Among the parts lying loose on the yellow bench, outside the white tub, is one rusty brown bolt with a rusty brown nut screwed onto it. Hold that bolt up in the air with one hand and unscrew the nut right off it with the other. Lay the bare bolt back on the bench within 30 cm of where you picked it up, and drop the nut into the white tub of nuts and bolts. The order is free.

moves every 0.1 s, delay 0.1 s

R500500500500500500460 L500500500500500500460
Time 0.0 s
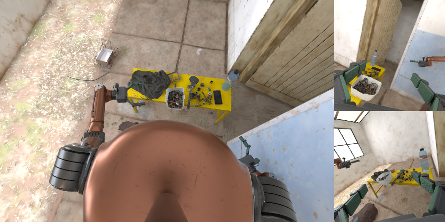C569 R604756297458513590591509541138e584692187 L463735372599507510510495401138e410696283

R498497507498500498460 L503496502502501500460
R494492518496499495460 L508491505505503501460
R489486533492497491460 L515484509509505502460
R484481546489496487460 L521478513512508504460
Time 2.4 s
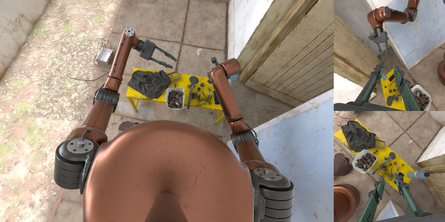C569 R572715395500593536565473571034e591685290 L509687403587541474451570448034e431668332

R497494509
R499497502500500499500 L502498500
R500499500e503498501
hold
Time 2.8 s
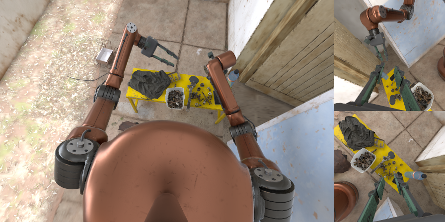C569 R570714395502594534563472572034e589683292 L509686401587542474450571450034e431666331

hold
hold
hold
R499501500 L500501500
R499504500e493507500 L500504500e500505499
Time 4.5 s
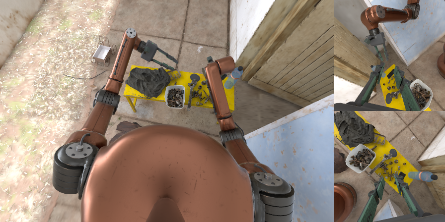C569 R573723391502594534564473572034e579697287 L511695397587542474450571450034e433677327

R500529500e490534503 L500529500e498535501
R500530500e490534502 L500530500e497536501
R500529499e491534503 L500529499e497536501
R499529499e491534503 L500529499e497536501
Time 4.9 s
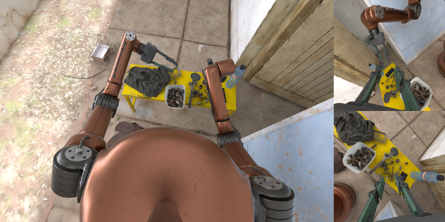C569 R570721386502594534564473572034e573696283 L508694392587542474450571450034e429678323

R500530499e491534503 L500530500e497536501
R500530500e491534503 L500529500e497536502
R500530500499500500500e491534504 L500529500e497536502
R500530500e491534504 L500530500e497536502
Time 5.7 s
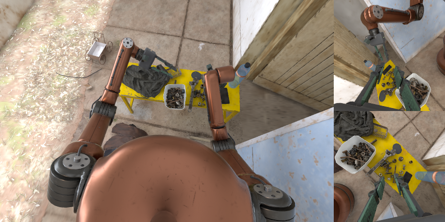C569 R573718376502594533564473572034e571695275 L512690382587542474450570449034e431678314

R500530499e490535502 L500530499e496537502
R500530499e489535502 L500531500e496537502
R500530500e489535503 L500530500e496537502
R500529500e490534504 L500529500e495537503
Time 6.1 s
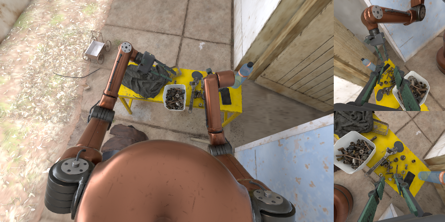C569 R573720372502594533564473572034e568699272 L511693379587542474450570449034e429682311

R500530500e489534504 L500529500e495537503
R499529500e488534504 L500529500e494537503
R500529500e487534504 L500529500e494537503
R501528500e487534504 L500529499e494537503
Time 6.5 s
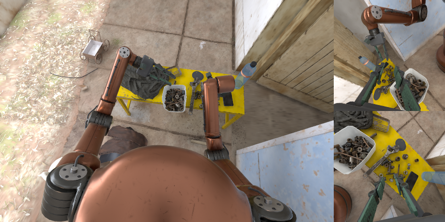C569 R567718363502594533564473572034e559699263 L506691369587542474450570449034e422682303

R500528500e486533504 L500528499e494536503
R500527500e484532504 L500528499e493535503
R500526500e483531505 L500525500e492534504
R500522500e482530507 L500522500e491533505
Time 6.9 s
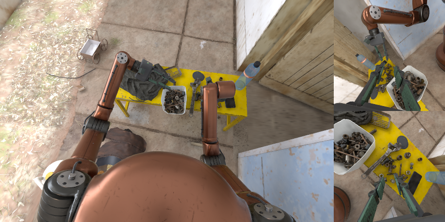C569 R565718357502594533564473572034e551700259 L503691363587542474450570449034e417684298

R500517500e482526507 L500516500501500500500e492528505
R500511500501500499500e482518506 L500511499e492520504
Re483509504 Le494511502
hold
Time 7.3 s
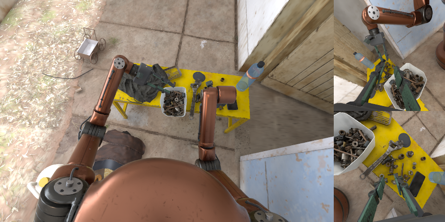C569 R563714353502594534564473572034e544697257 L501686359587543474450571450034e413682295

hold
hold
hold
hold
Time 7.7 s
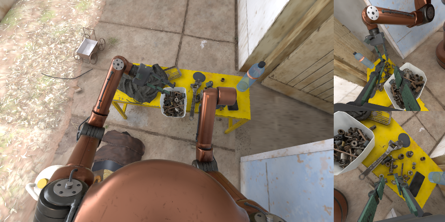C568 R564713350502594534563472573034e545696253 L503686355587543475451571449034e415681290

R500505501499504499500
R500510504497508497500
R500517506496513495500
R499521508495517493500 L500500500
R500524509494520492500
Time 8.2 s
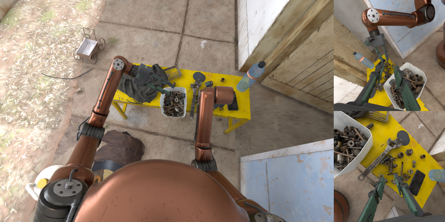C568 R564716351507595531568472568034e543695255 L503686355587543475451571449034e415681290

R499526510494521491500
R500527510494522491500
R500528510494521491500
R502530509495519492500
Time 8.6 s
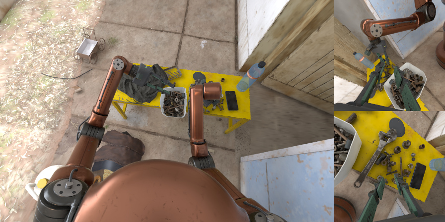C568 R564724354522595521579470553034e540692259 L503686355587543475451571449034e415681290

R504531509496516493500
R505529506
R506523504499506498500
R504514502
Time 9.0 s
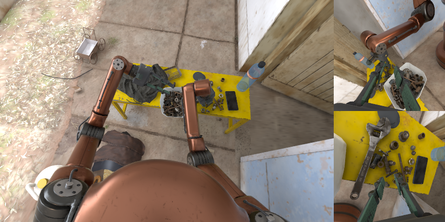C568 R565733356532594512584466542034e540690263 L503686355587543475451571449034e415681290

R503507501
hold
hold
hold
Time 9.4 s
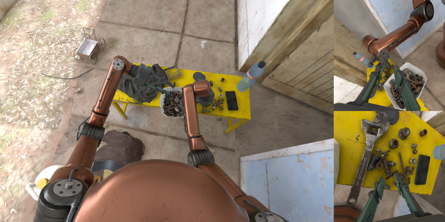C568 R566736357532594512585466540034e540690263 L503686355587543475451571449034e415681290

hold
R500500500
R500502500
R501504501
R502506501
R503507501500499499500
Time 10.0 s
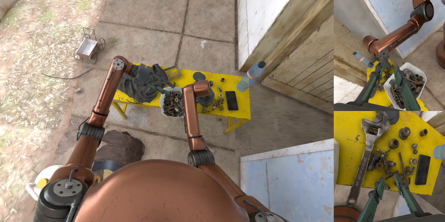C568 R566737357532594512585466540034e541690263 L503686355587543475451571449034e415681290

R503507501
R502507501
R502507501500500500500
R502507501e506501500
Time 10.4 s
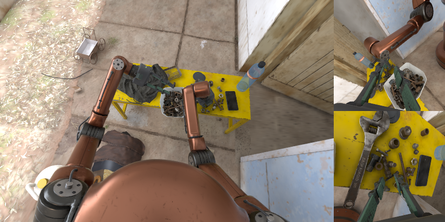C568 R567739357532594512584465541034e541690263 L503686355587543475451571449034e415681290

R503507501
R503507501
R503508500
R503508500
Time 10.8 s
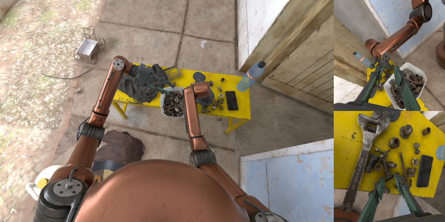C568 R568741358532594512585466541034e543691263 L503686355587543475451571449034e415681290

R503507501
R500500500
hold
hold
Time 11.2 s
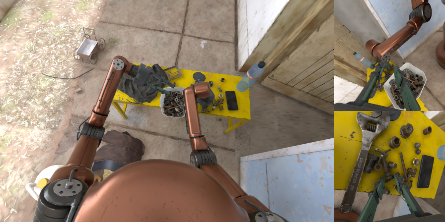C568 R568742358532594512585466541034e543691263 L503686355587543475451571449034e415682291

hold
hold
hold
R501501500500500500493
R501502500500500500466
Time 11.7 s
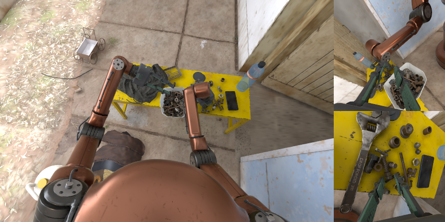C568 R568742358532594512585466541034e543691263 L503686355587543475451571449034e415681290

hold
hold
hold
hold
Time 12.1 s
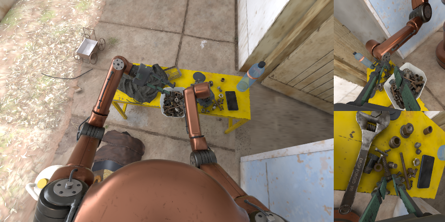C568 R568743358532594512585466541022e543691263 L503686355587543475451571449034e415681290

hold
L501500500501500500500
R500497500 L504500502504502499500
R500493499 L508501503508505497500
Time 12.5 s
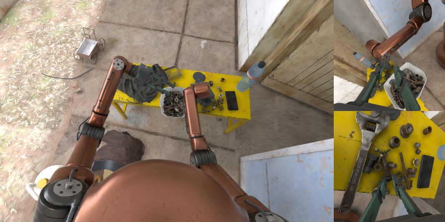C568 R568742358532594512585466541020e543691263 L503686355587543475451571450034e415681290

R500485500 L513501506513508495500
R500476500 L517502508517511493500
R500464500501497501500 L520502509520512493500
R499455499502494503500 L521503510521513492500
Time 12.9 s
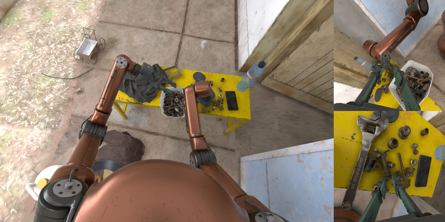C568 R568737358532594512584466541020e542690263 L507687357587541473451581467034e419680293

R499455498505489506500 L522503510522513492500
R498461496506485509500 L521503510522513492500
R498470495507482511500e506510486 L521503510523512492500
R497474495508480511500 L521502510523512492500
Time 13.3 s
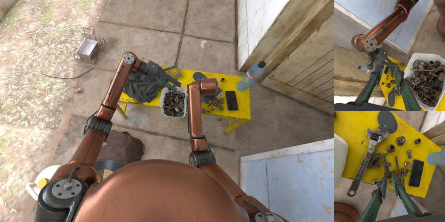C568 R568724357522595521581470551020e542691261 L514688360586541470456589493034e425677298

R498476495508480511500 L522502510523513492500
R497476496508480511500 L522503510522513492500
R498476495508480512500 L522503510522513492500
R498476496508480512500 L522503510522513492500
